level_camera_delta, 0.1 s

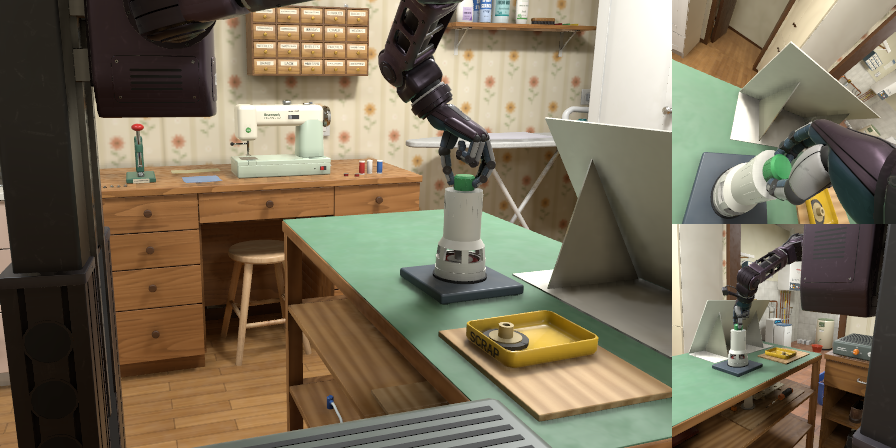R 200 159 974, 0 100 1, 96 0 -27, 24, tips 12 20 104, 21 56 105, 5 57 105, -8 35 47, -18 35 43. Base. Camera 334, 0 23 97, 100 0 0

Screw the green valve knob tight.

R500500500499562500485t503515496i499491498m500491497r500500500l500500500 B500500500
